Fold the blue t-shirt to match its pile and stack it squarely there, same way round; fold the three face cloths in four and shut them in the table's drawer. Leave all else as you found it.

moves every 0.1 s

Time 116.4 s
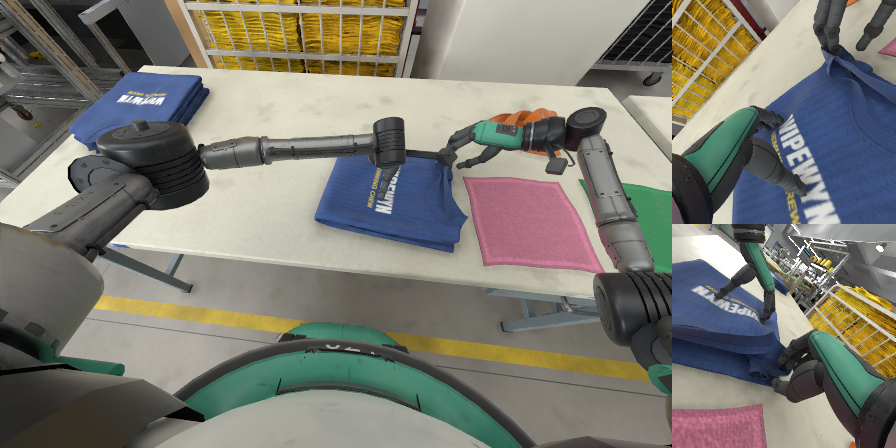C560 R577608357467593518419462545023t515528625i521566625m504566625r487567622l472569609e597576260 L529611348500600501477500403096t515512623i521394624m504394625r487393622l472396602e440555305 E506553

hold
hold
Li499500500
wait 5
Li500501500
hold
Li501500500
hold
Li501501500
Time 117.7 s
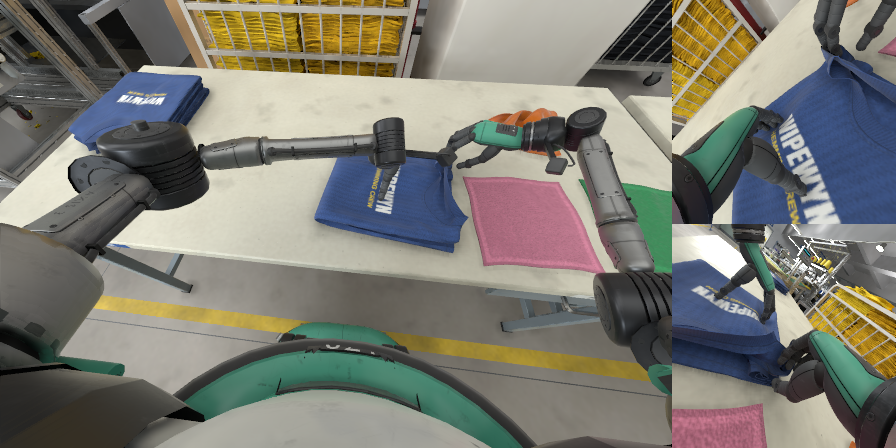C560 R577608357467593518419462545023t515528625i521566625m504566625r488567622l472569609e597576260 L529611348500600501478501403096t515512623i521394624m504394625r487393622l472396602e440555305 E506553

hold
Li500501500
Lm500499500
Li500502501
Li500504501
Li500506502
Li500506502
Li500506502
Li499506502
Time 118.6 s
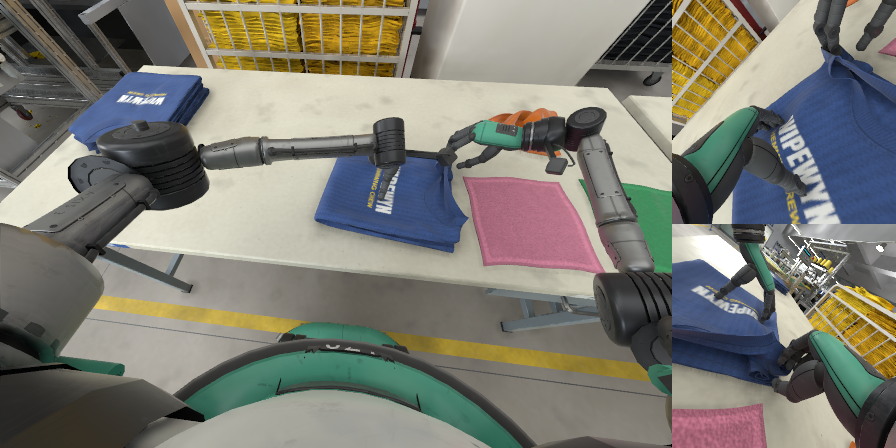C560 R577608357467593518419462545023t515528625i521566625m504566625r488567622l472569609e597576260 L529611348500600501478501403096t515512623i521398625m504393625r487393622l472396602e440555305 E506553

Li499506501m500501500
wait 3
Li500503501
Li500504501
hold
hold
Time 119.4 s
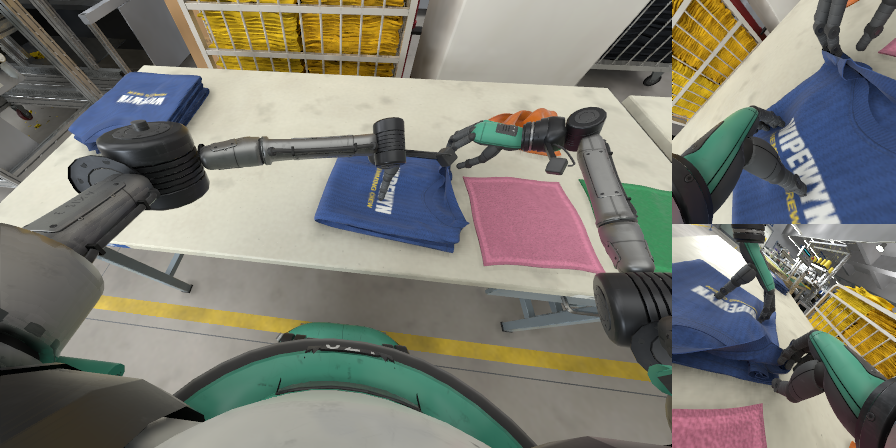C560 R577608357467593518419462545023t515528625i521566625m504566625r488567622l472569609e597576260 L529611348500600501478501403096t515512623i521403626m504394625r487393622l472396602e440555305 E506553

hold
Li501503501
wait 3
Li500502500
hold
Li500501500
L500501499
L500502499
L500503500
hold
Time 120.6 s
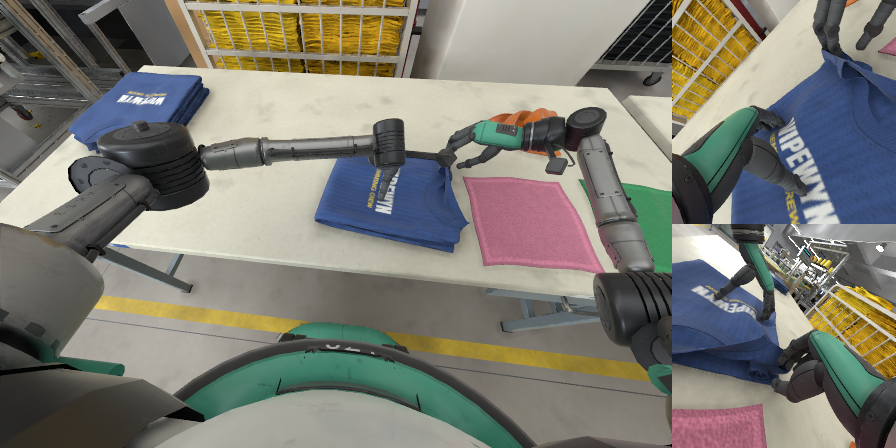C560 R577608357467593518419462545023t515528625i521566625m504566625r488567622l472569609e597576260 L529612348500600501478501403096t515512623i521402626m504394625r487393622l472396602e440555305 E506553

L500502500
L500503499m500499500
Li500503501
hold
L500503500i500503501
hold
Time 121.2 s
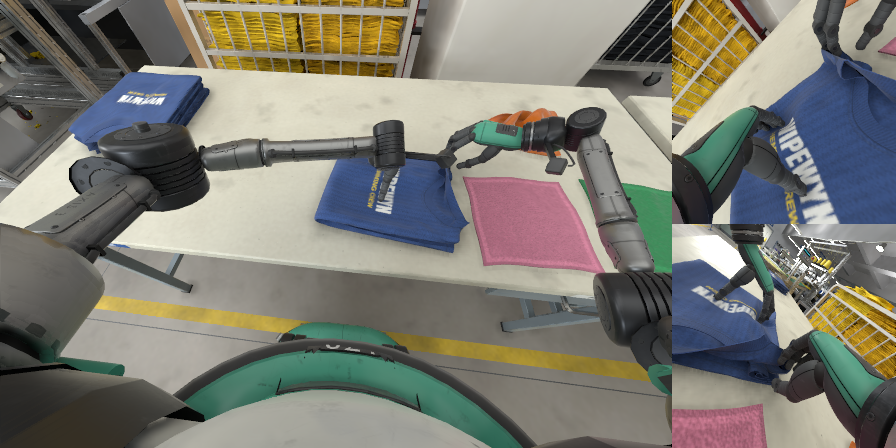C560 R577608357467593518419462545023t515528625i521566625m504566625r488567622l472569609e597576260 L529612348500600501478501403096t515512623i521402626m504393625r487393622l472396602e440555305 E506553

hold
Li500502500
Li500501500
hold
hold
L499503500
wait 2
R501500500
R504500500 L500504500m500501500
R506499499 Li501502500
R506499499 L500503500
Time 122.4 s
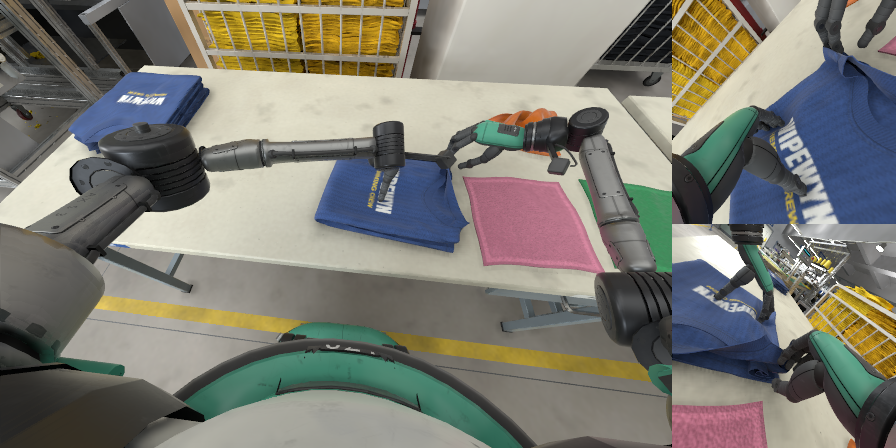C560 R578608357467593518419462545023t515528625i521566625m504566625r488567622l472569609e598575260 L529612348500600501478501403096t515512623i520402626m504394625r487393622l472396602e440556305 E506553

R506500499
R506500499 Li500503501
R506499498 L500504500i500505502
R506499498
R506500498 Li501504501
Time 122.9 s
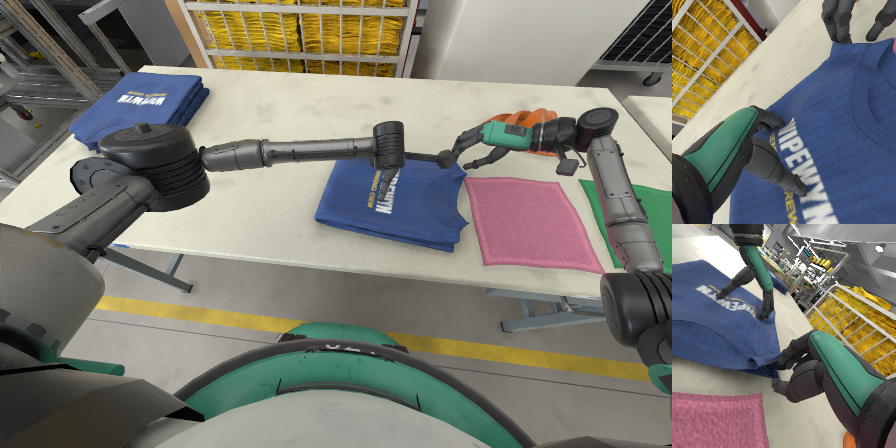C560 R581608356467593518419462545023t515528625i521566625m504566625r488567622l472569609e599575260 L530612348500600502478502403096t515512623i520403627m504394625r487393622l472396602e440556305 E506553

R506500499 L499504500i501502500
R506500499
R506500499 Li501501500m500499500
R506500499
R506500499
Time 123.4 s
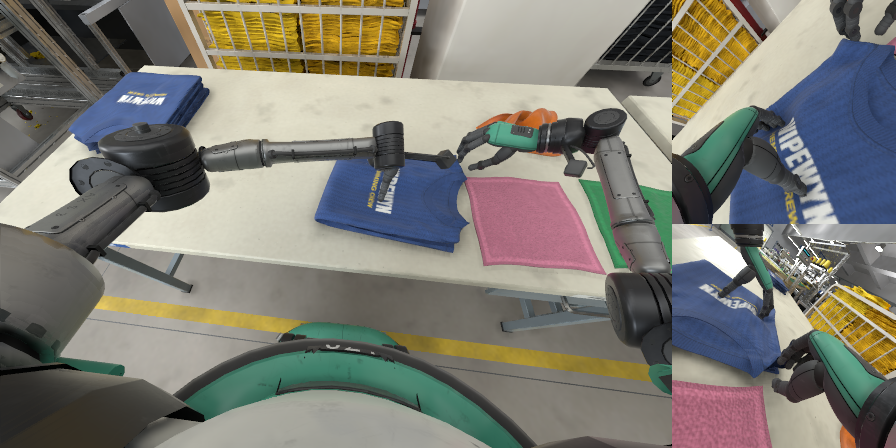C560 R584608355467593518419462545023t515528625i521566625m504566625r488567622l472569609e599574260 L529612348500600502478502403096t515512623i521402626m504394625r487393622l472396602e440556305 E506553

R506499499
R506499499 L500503500i500503501
R506499499
R506500499 L500504500
R506500499
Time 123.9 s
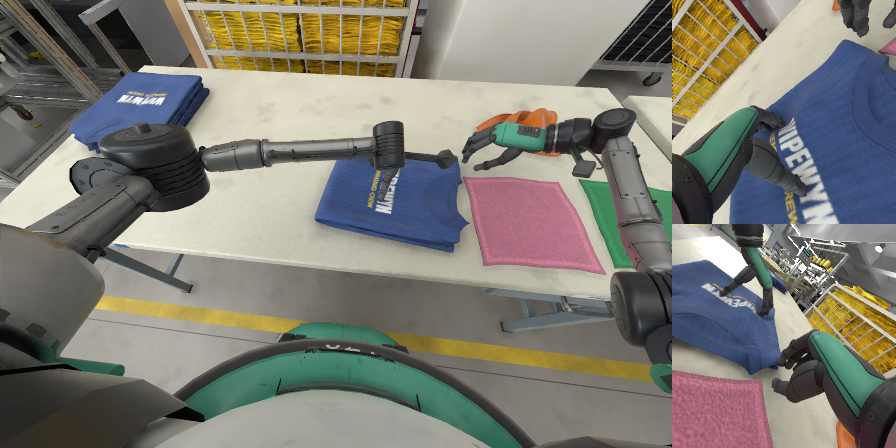C560 R587607354467593518419462545023t515528625i521566625m504566625r488567622l472569609e600573259 L529612348500600502478502403096t515512623i521402626m504394625r487393622l472396602e440556305 E506553

R506500498
R505500499 Li500502500
hold
hold
hold
Li500503501
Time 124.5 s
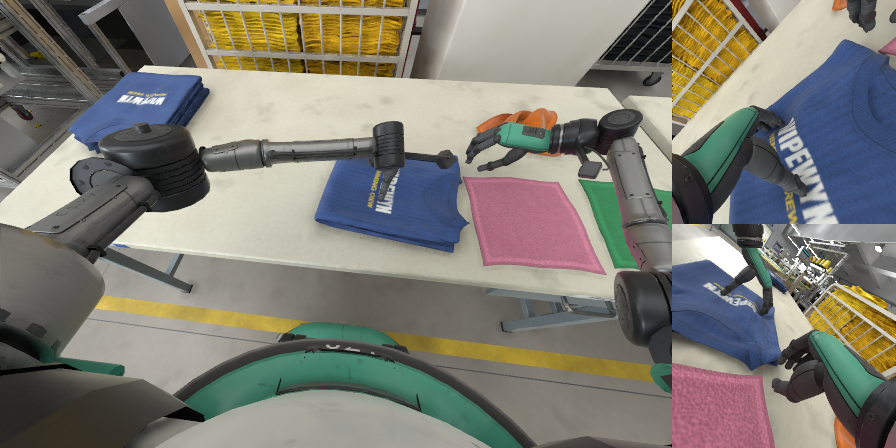C560 R589607354467593518419462545023t515528625i521566625m504566625r488567622l472569609e601573259 L529612348500600502478502403096t515512623i520402626m504394625r487393622l472396602e440556305 E506553

Li500504501
hold
hold
Li501503501
hold
Li501504501m501500501
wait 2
Li500503501
Lm500499499
Li500502500
hold
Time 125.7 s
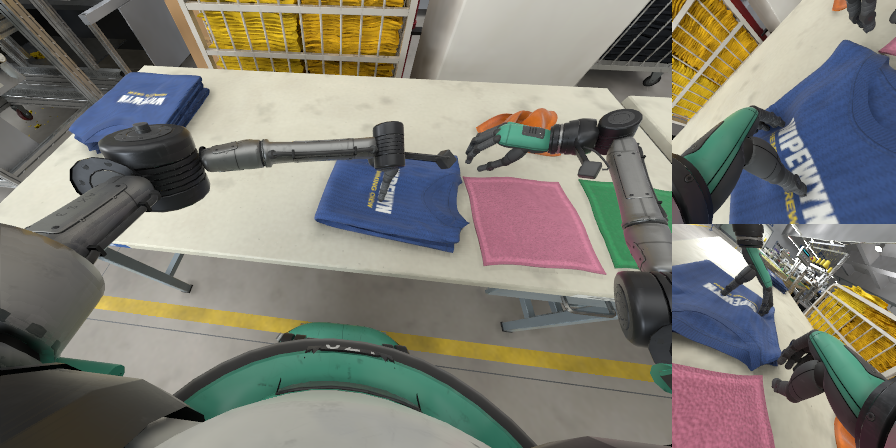C560 R589607354467593518419462545023t515528625i521566625m504566625r488567622l472569609e601573259 L529612348500600502478502403096t515512623i521402626m504394625r487393622l472396602e440556305 E506553

Li501501500
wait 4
Lm499500500
Li500503500
Lt499500500
Li500503501
Li500505502
Li500506502
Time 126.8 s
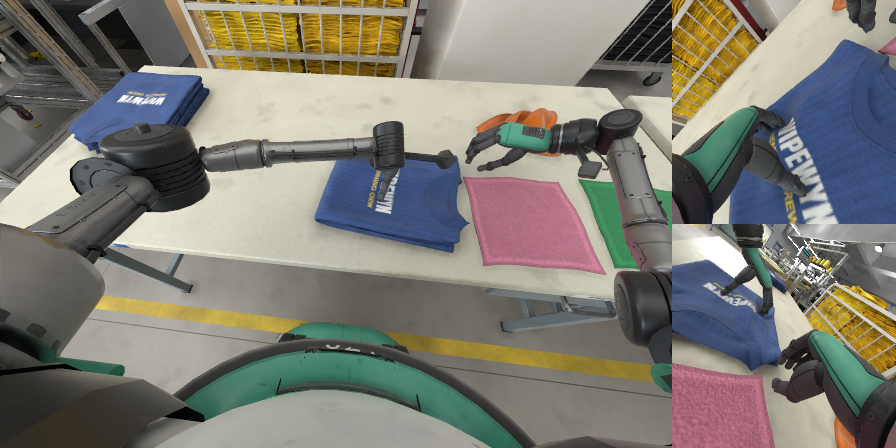C560 R589607354467593518419462545023t515528625i521566625m504566625r488567622l472569609e601573259 L529612348500600502478502403096t515512623i520402626m504394625r487393622l472396602e440556305 E506553

Li500504500
Lt500499500i501503500
L498503500498501500500i501502500
L496502500498502500500t501500500i501504501m501500500
L493502500498503501500i501503501
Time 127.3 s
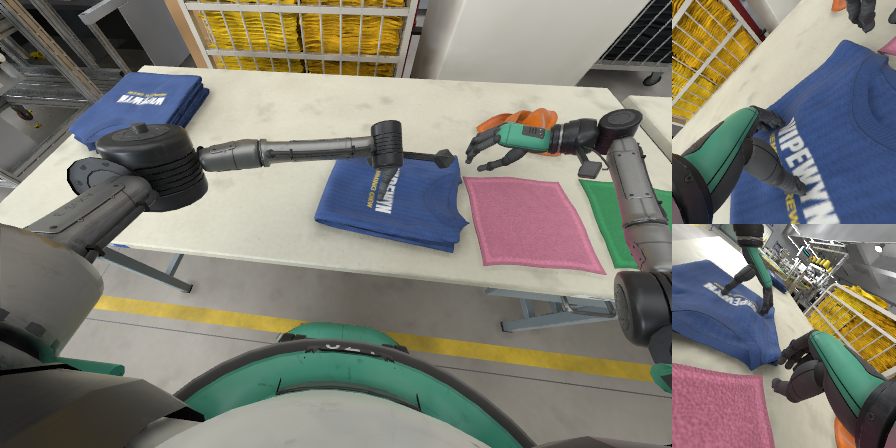C560 R589607354467593518419462545023t515528625i521566625m504566625r488567622l472569609e601573259 L529612348501600501476501403096t515512623i521402626m504394625r487393622l472396602e439556305 E506553

L490503501499504501500i500505501
L487502501499505501500i499505501m500500501
L485502501499506500500m499500501
L483502502499506500500
L483502502499507501500
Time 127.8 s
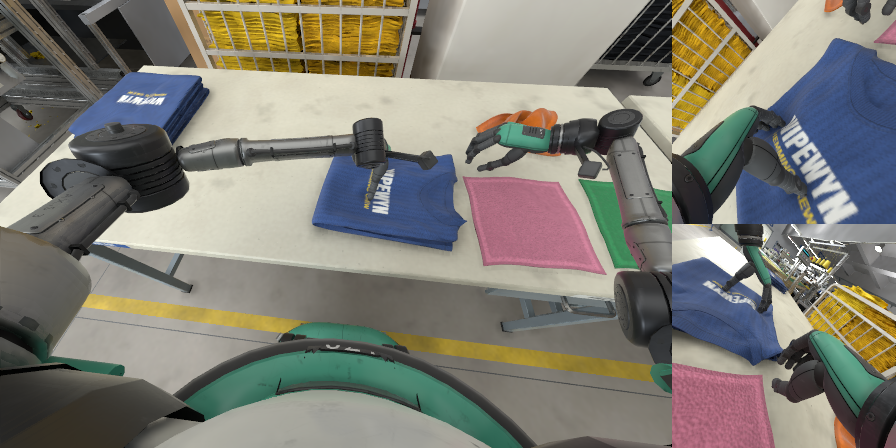C560 R589607354467593518419462545023t515528625i521566625m504566625r488567622l472569609e601573259 L523612349501600501467501405096t516512623i522403626m504395626r487393622l472396602e432555304 E506553

L483502502499508501500i498505501
L484502502499509501500m499498499
L483502502499509500500
L483502502499510500500i499504501
L484502501499510501500
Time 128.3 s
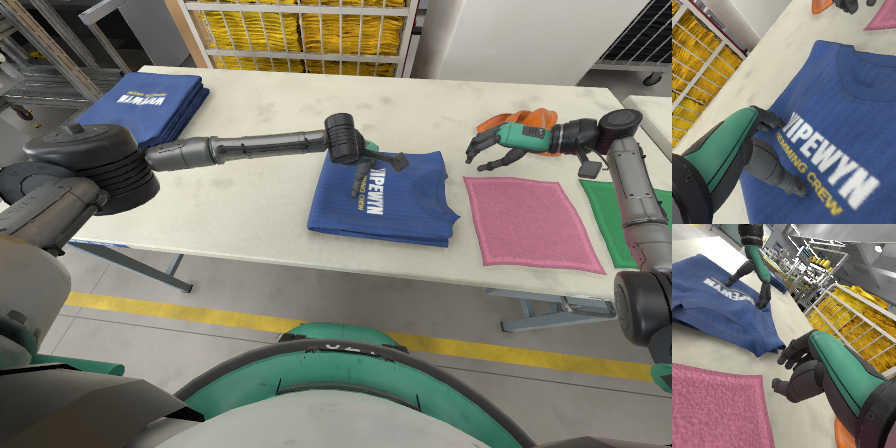C560 R589607354467593518419462545023t515528625i521566625m504566625r488567622l472569609e601573259 L515612350501600501453501412096t516512623i520403626m504394625r487393622l472396602e422553302 E506553

L485502501499510501500
L485502501499510501500m500498500
L486502501499510500500i500504501
L486502500499510500500
L487502499499510501500i500503500
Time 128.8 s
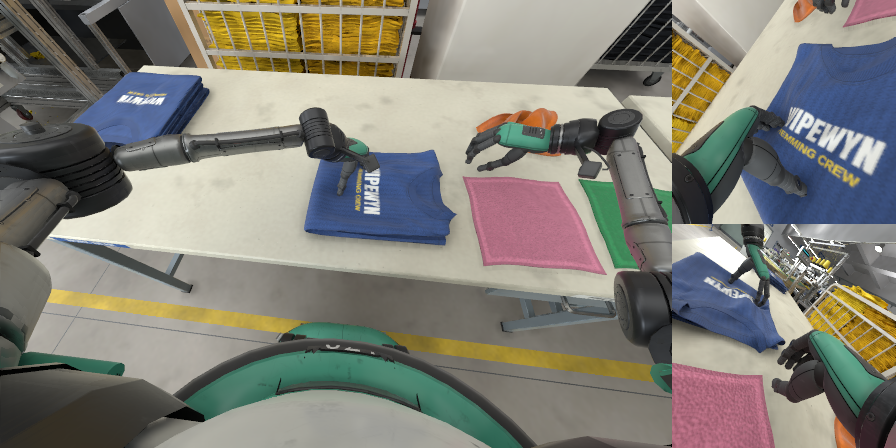C560 R589607354467593518419462545023t515528625i521566625m504566625r488567622l472569609e601573259 L509612350501600501438501422096t516512623i520402626m504393625r487393622l472396602e414551300 E506553

L488502499499510501500
L488502499499510501500i500503500
L489502499499510500500
L489502499499510500500i501505501m500499499
L490502500499509501500i501506502
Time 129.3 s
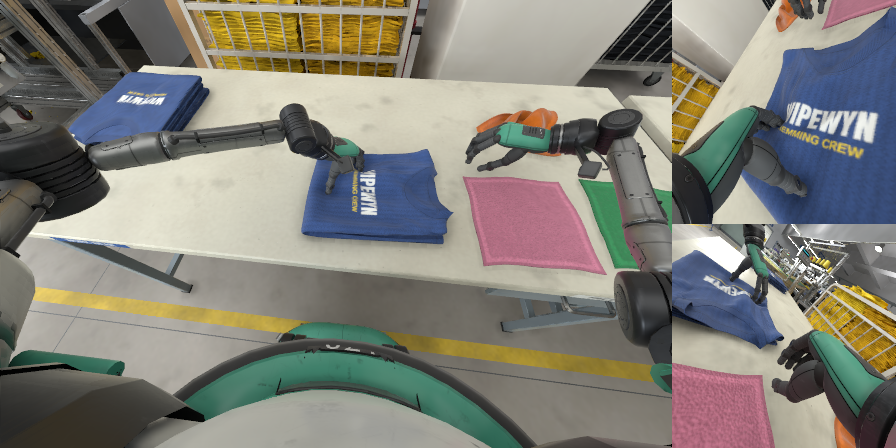C560 R589607354467593518419462545023t515528625i521566625m504566625r488567622l472569609e601573259 L504612350501600501425501434096t516512623i520400625m504393625r487393622l472396602e409550298 E506553

L492501500499509501500i501507502
L494501499499507501500
L495502499500505501500i500508501
L496502499500503501500i500507501m500500501
hold
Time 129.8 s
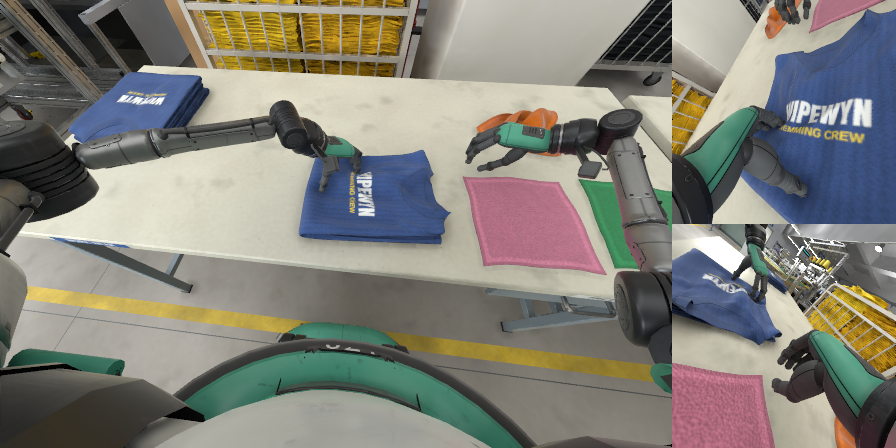C560 R589607354467593518419462545023t515528625i521566625m504566625r488567622l472569609e601573259 L501612350500600501418501442096t516512623i521402626m504394625r487393622l472396602e407549297 E506553

Li500506501
hold
Li500507502
hold
Li500506501
hold
Li499504500m499498499
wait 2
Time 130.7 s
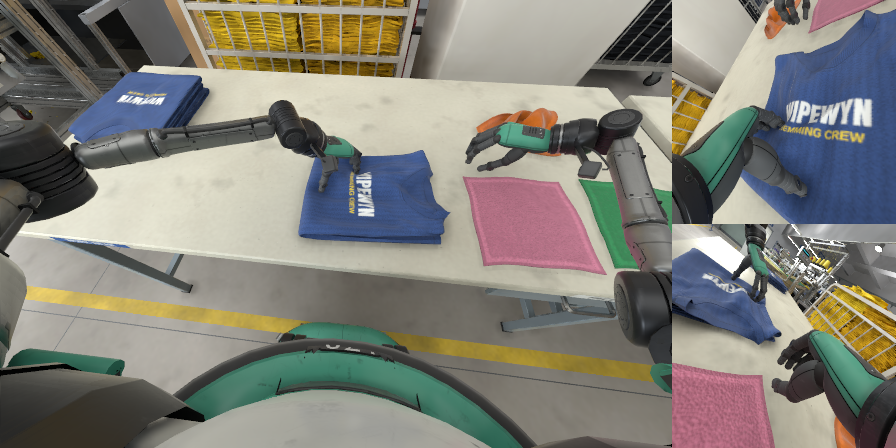C560 R589607354467593518419462545023t515528625i521566625m504566625r488567622l472569609e601573259 L501612350500600501418501443096t515512623i520403626m503394625r487393622l472396602e407549297 E506553

Li500505501
Lm500498500
Li500506502
hold
Lm500498500
Li500504500
L499503500i500503500
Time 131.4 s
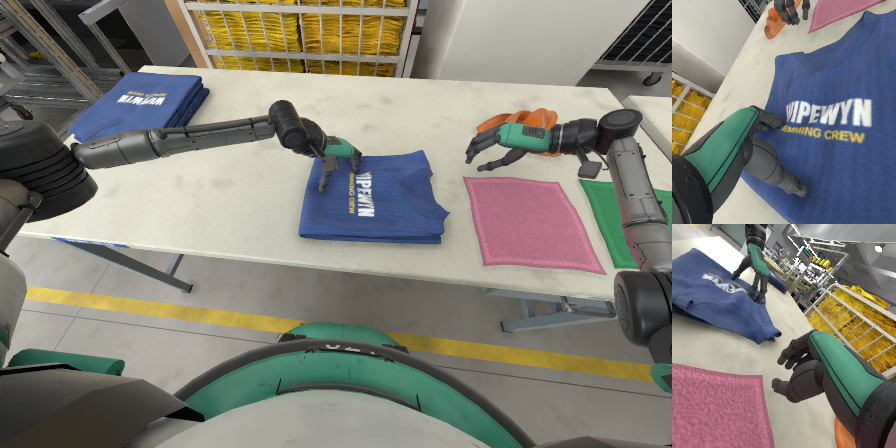C560 R589607354467593518419462545023t515528625i521566625m504566625r488567622l472569609e601573259 L501612350501600501418501443096t515512623i520403627m504394625r487393622l472396602e407549297 E506553

Li501502500
Li501502500
hold
Lm500498500
Li500504501
hold
hold
Li500505501
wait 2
Li500506501
hold
Lm500498499
Li500507501
hold
Li499507502
Li499505501m500497500
hold
Li500505501
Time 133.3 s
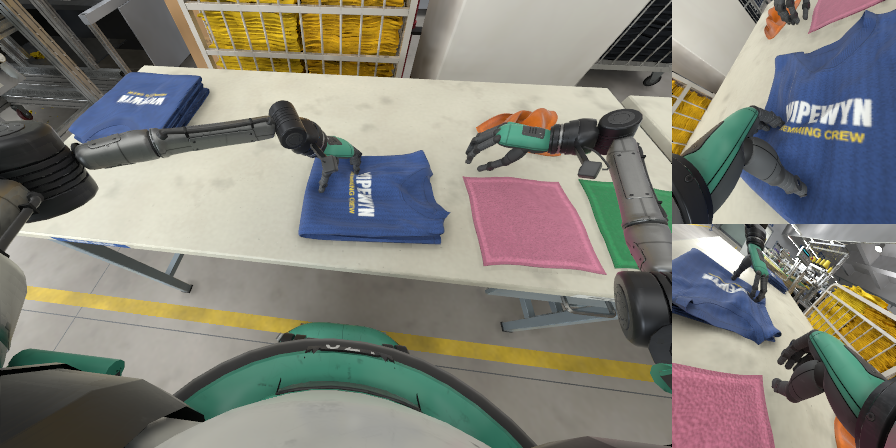C560 R589607354467593518419462545023t515528625i521566625m504566625r488567622l472569609e601573259 L501612350501600501418501443096t515512623i520403626m504393625r487393622l472396602e407549297 E506553

Li500505501
Li500505501
hold
Li500504501
hold
hold
Li500503501
Li500503500
Li500502500
Li500501500m500499500
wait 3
Li501501500
hold
hold
Li500501500
hold
Lm499500500
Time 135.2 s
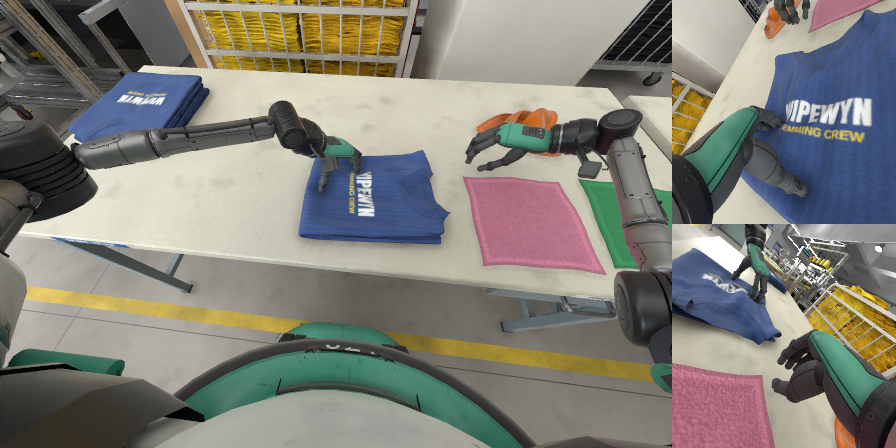C560 R589607354467593518419462545023t515528625i521566625m504566625r488567622l472569609e601573259 L501612350501600501418501443096t515512623i521401626m504393625r487393622l472396602e407549297 E506553

Li500502501
Li500503501
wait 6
Li500502500
hold
hold
hold
Li500504501
hold
hold
hold
Li500504501
hold
hold
Li500504501
hold
hold
Lm500500499
hold
hold
hold
Li501503501m500500501
hold
hold
Li500502500
Li500501500
hold
Li501500500
Lm500499500
R500499500t500504500i500497500m500498500r500497500l500497500 Lt500492501i500504501m500503500r500503500l500502501
R499496500499500499500i500495500m500496500r500496500l500495500 L499498500t499487502i500507500m500508500r500509500l500506503
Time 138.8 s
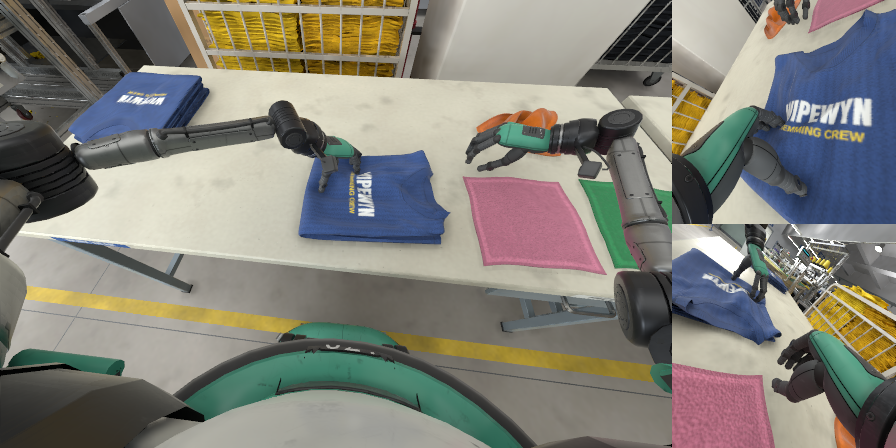C560 R589607354467593518419462545022t515529625i521566625m504566625r488566622l472568609e601573259 L501612350501600501418501443096t516511623i521402626m504394625r487394622l472397603e407549297 E506553

R499493500i500496500r500496500 L499493499t499484501i500510499m500512500r500512500l500508504
R498488501499499498500t500505499i500498499m500499500 L500486499499500501500t500487500m500512500r500512500
R496483501498498496500t499500500i500499500m500499500 L500481500t500489500i500509499m500512500r500512500l500505502
R490482501497496494500 L499480500499498500500t500489500i500511500m500512500r500512500l500507503
R485484501496494493500t500498500 L498483498499495500500t500486500i500513500m500512500r500512500l500512502
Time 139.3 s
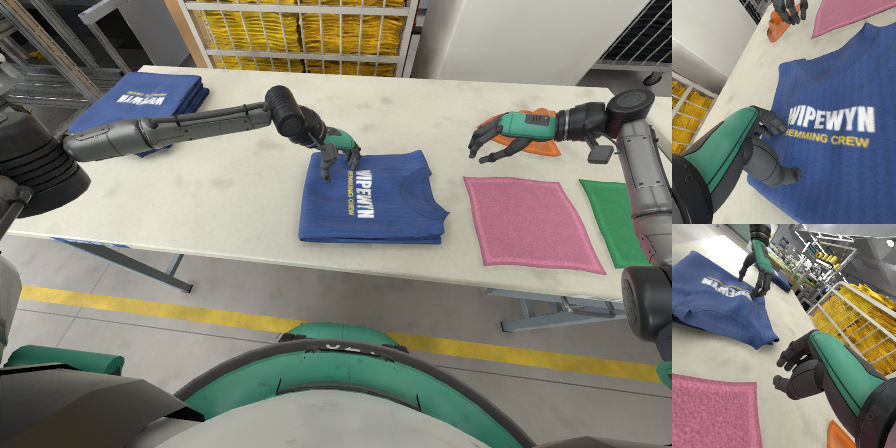C560 R587601354472595514416469543014t515533624i521561625m504562625r488562621l472564609e602571261 L501605349500600500419500442061t515490625i521416625m504412625r487413622l472407608e406546297 E506553

R480488500497491493500 L497488495500492500500t500487500i500512500m500512500r500512500l500515502
R478492500498489493500 L496492493500491500500t500490500i500512500m500512500r500512500l500513500
R476496499498488494500 L495495491500489500500t500491500i500512500m500512500r500512500l500511500
R475496498498488495500 L495497489500488500500t500491500i500511500m500512500r500512500l500511500
R475497497498489495500 L494498489500488501500t500492500i500505500m500511500r500507500l500512500
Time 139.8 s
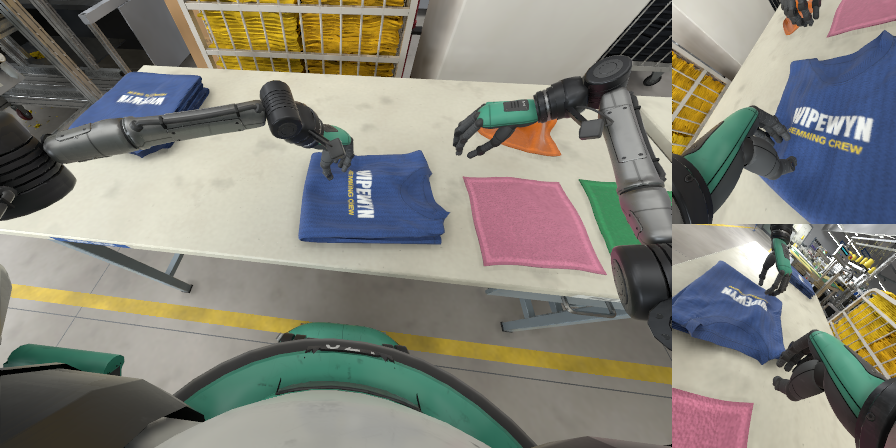C560 R576597354481598505406480528015t515532624i521561626m504562625r488562621l472564609e599567267 L499601345500600499430500429025t515473625i521435625m504431625r487431622l472427609e403545296 E506553

R475497497499488495500 L494498488500488501500t500496500i500503500m500505500r500505500l500505500
R475497498499488496500 L494498488500487500500t500496498i500503499r500504500l501505500e495498497
R474498498499488496500 L493499488500487500500t501485495i500509497m500503498r500503500
R473499497500488496500 L493499489500487500500t500497499i500502499m500502499
R472500497500488496500e490496510 L494500488500488500500t501493498i500503499m500503499
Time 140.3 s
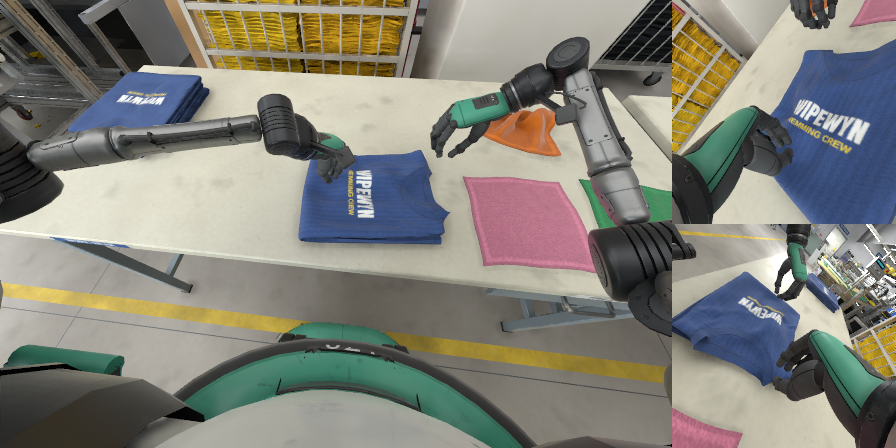C560 R563596352489599501401489508015t515532624i521561626m504562625r488562621l472564609e593566273 L495601340500600499448500415005t515461622i521443623m504438624r487438622l473436609e400545294 E506553

R472502497500488496500 L494501488500488500500t501491497i500504499m500503499
R472504497500488496500 L494502489500487501500t501492497i500504499
R472508497500488496500 L494504489500487501500t500497499i500502500m500501500
R473510498501489496500 L495505489500488500500t499512504i500494502m500498502
R473511497501489497500 L495507489499488500500i500494502
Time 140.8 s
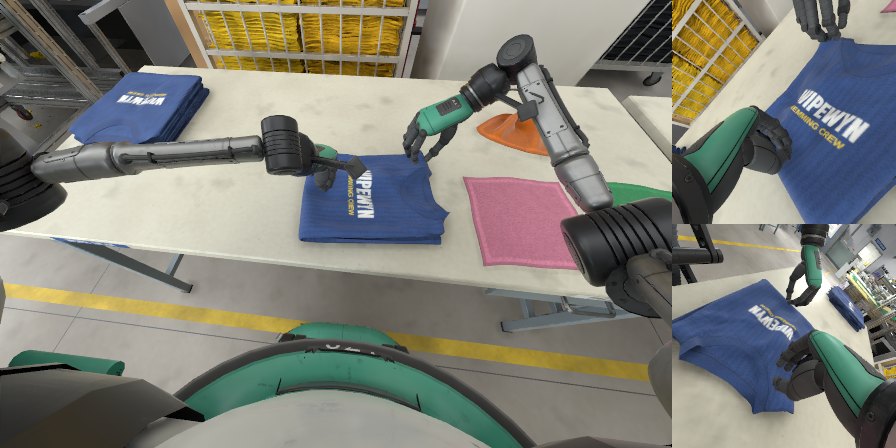C560 R549600351496600499401496487015t515532624i521561626m504562625r488562621l472564609e586565279 L492602334500600500468500405001t516458621i521444624m504440624r487438622l473436609e400548293 E506553

R474512497501489497500 L495507490499488500500
R476512497500491498500 L496507490500490500500
R479511498500492498500 L496506492500492500500
R485509499501494499500 L497505494500493501500
R490506499501496500500 L498503496500495501500
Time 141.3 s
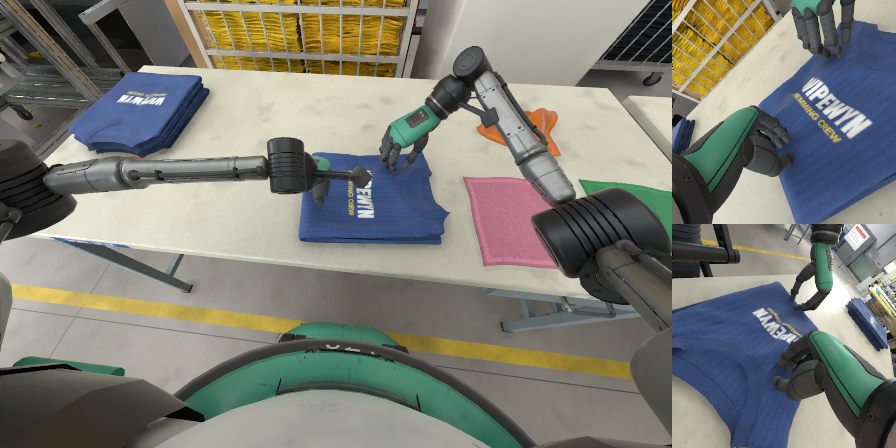C560 R538605350500600500404500471015t515532624i521561626m504562625r488562621l472564609e579566282 L490606330500600499485499401014t515468624i521439625m504439625r487438622l473436609e401551292 E506553

R495503499 L500502497
hold
hold
hold
R500500500 L499500500
R500502500 L499502500
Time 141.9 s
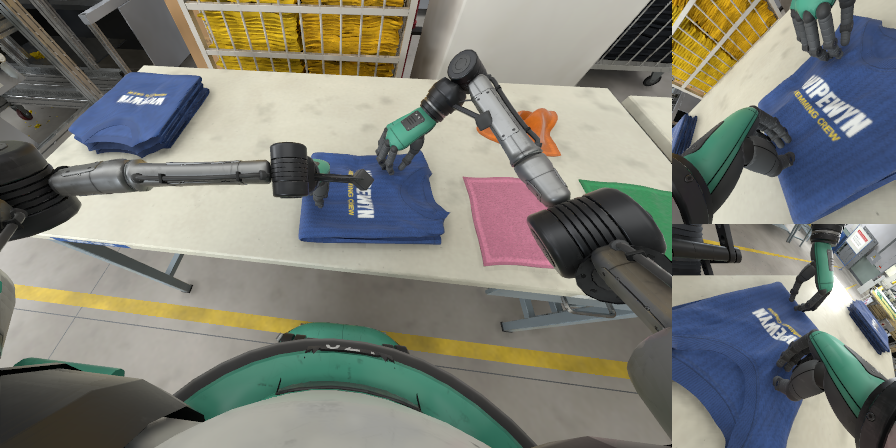C560 R536606350500600500405500470015t515532624i521561626m504562625r488562621l472564609e579566282 L489606329500600499487499401014t515468624i521439625m504439625r487438622l473436609e401551292 E506553

R500505500 L500504500
R500507499 L500506500
R500508499500499499500 L501507500501499500500
R500507500 L500507500
R499505500 L500505500e500499501
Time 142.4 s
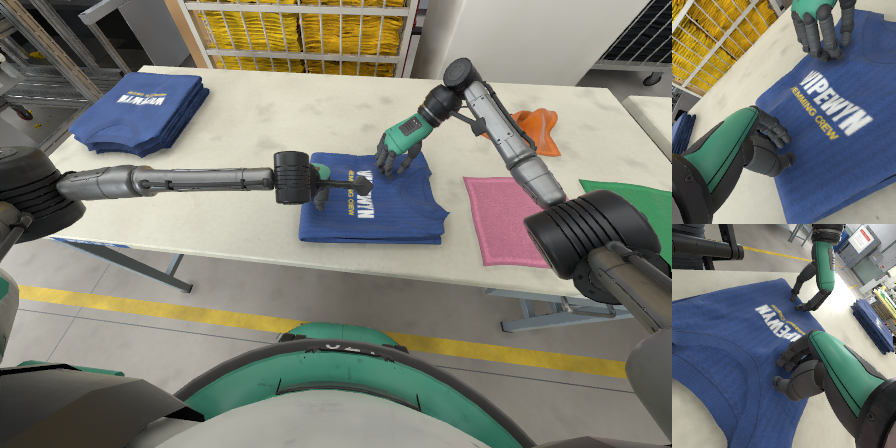C560 R536610350501600500405501469015t515532624i521561626m504562625r488562621l472564609e578567282 L490610329500600500488500401014t515468624i521439625m504439625r487438622l473436609e402553292 E506553

R500503500
L500501501
hold
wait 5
R500501500
L500501499
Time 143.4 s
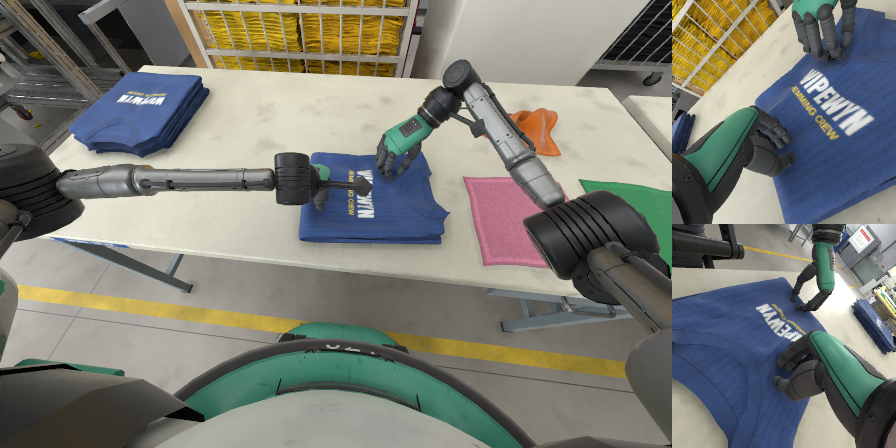C560 R536611350501600500405501469015t515532624i521561626m504562625r488562621l472564609e578567282 L490610329500600500488500401014t515468624i521439625m504439625r487438622l473436609e402552292 E506553

R499502499
L500502500
R500502500 L500502500
hold
R500502500 L500501500
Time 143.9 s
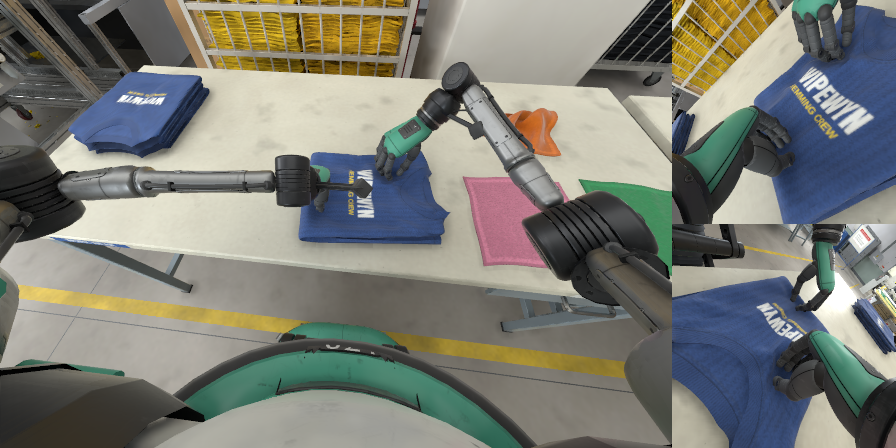C560 R536612350501600500405501469015t515532624i521561626m504562625r488562621l472564609e578567282 L489611329500600500488500401014t515468624i521439625m504439625r487438622l473436609e402553292 E506553

Rm500499501 L500502500
R500502500
L500502499
R500501500
L500501500
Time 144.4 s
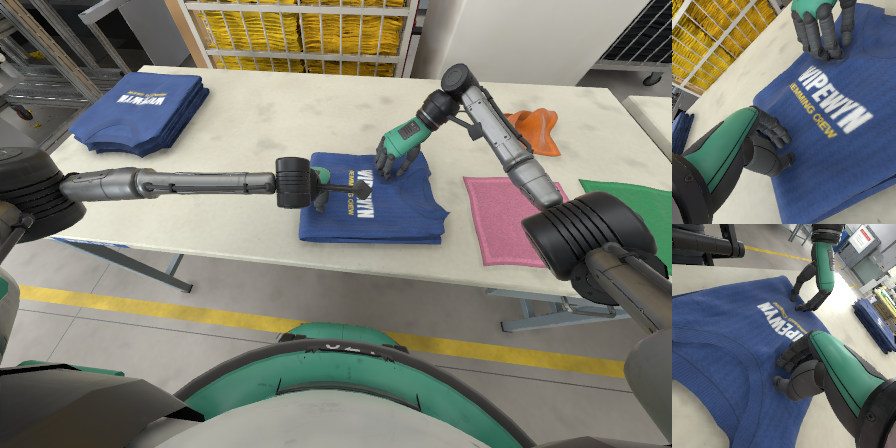C560 R536612350501600500405501469014t515532624i521561626m504561626r488562621l472564609e577567282 L489612329500600500488500401014t515467624i521439625m504439625r487438622l473436609e402553292 E506553

hold
R500501500 Lt500501501
Rm501501500
hold
Rm500501499
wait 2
Lt501502500
Ri500501500m500501501 L500501500
R500500500500501500500
R500501499500502500500 L499501502500502500500
R500501498500503500500t499500501 L498501503500504500500
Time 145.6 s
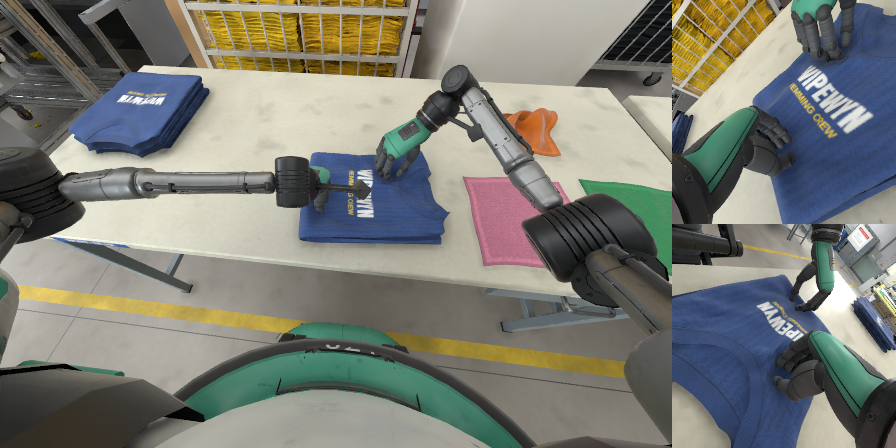C560 R536613350501600500404501471015t515532624i521562625m504562625r488562621l472564609e578568282 L489612330500600500486500401015t515469625i521439625m504439625r487438622l473436609e402553292 E506553

R500501497500505500500 L496501506500505500500
R499501496500507500500 L494501508500507500500
R499502495499509501500t500501500m500500501 L492501511500508499500
R498501494499510501500 L492501512500509499500t499499499
R498501493500510500500 L492501512500510500500t498499499
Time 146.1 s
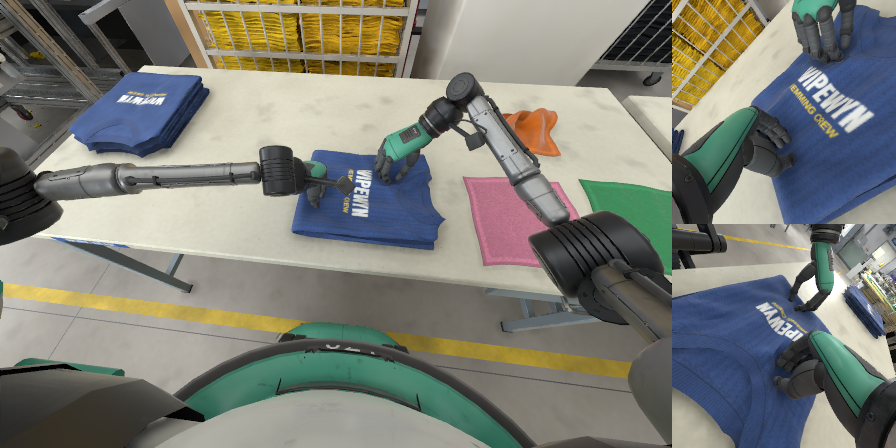C560 R535613348500600500401499484014t514532625i521562625m504561626r488562621l472564609e581572277 L487612334501600499473500404015t516469624i521439625m504439625r487438622l473436609e398551290 E506553

R498501493500510500500t501500499 L492501511501510500500t498498499
R498502493500511500500 L492501511501510500500
R498502493500511500500m500501500 L493501512500510500500
R496501493500510500500t501500500 L494501512500511500500t498499500
R496501493499510500500 L493502512500510500500
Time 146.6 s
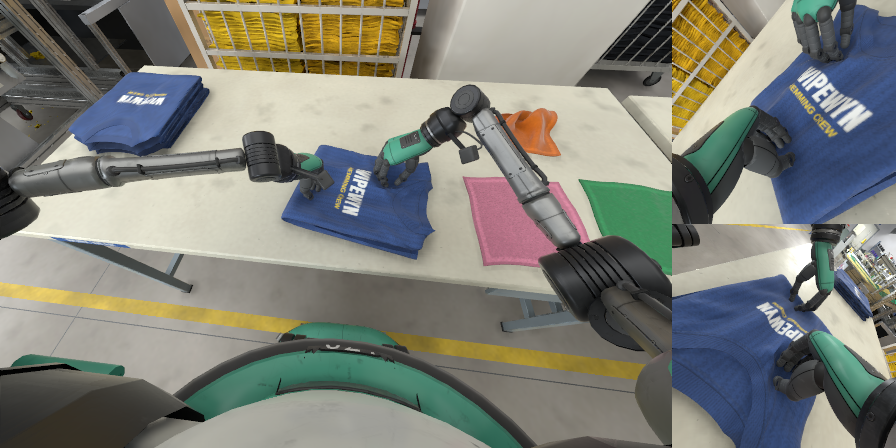C560 R534613344499600500400499503015t515532624i521562625m504562625r488562621l472564609e585576271 L483612340500600500455500410014t515468624i521439625m504439625r487438622l473436609e394548288 E506553

R496502492499510500500m500501500 L494501511500510500500
R496502492500510500500 L495501510500510500500m500499500
R496502492500510499500 L495501510500510500500t498499501
R496501491499510499500t501500500 L495502510500510500500
R495502491499510500500 L495502510500510499500
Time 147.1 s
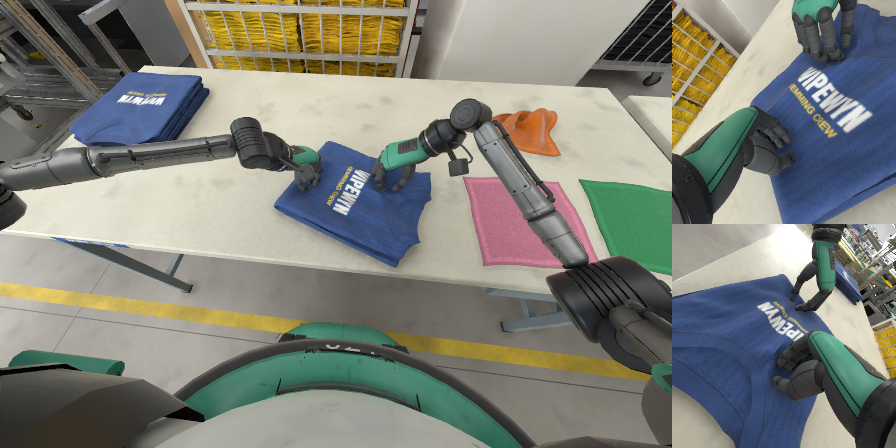C560 R532613340500600500402500520015t515532624i521562625m504562625r488562621l472564609e588580265 L481612345500600500440500420014t515467625i521439625m504438625r487438622l473436609e393546287 E506553

R495502491500511500500 L496501509500511499500t499500500
R494502491500511500500i501500500 L496502509500511500500
R494502490499510500500 L497502509500510500500
R494502490499510500500 L497502508500510500500
R494502490500510500500 L498501507500510500500t499501500
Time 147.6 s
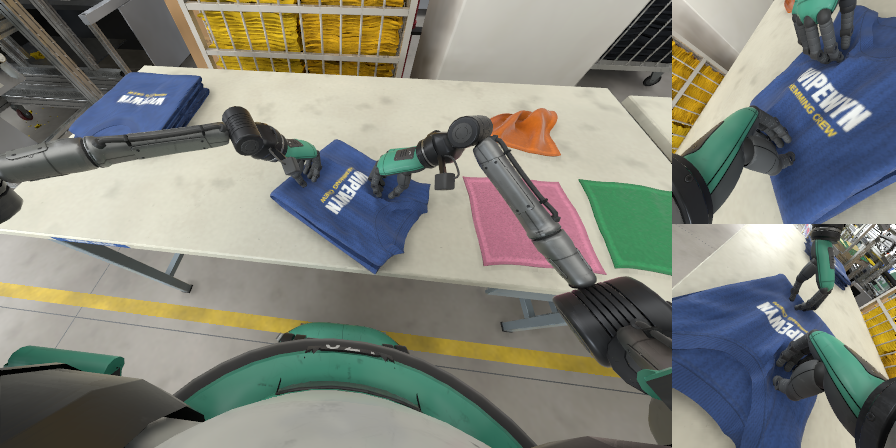C560 R529613335500600500408500538014t515532624i522561625m504562625r488562621l472564609e590583258 L480612349500600499427500432014t515467625i521439625m504438625r487438622l473436609e393544288 E506553

R494502490500509500500 L498501506500509500500
R495502491499507500500i499500500 L499502506501508500500
R496502493499506500500 L499502504500506500500t498501499
R497502496500504499500 L499502503500504500500
hold
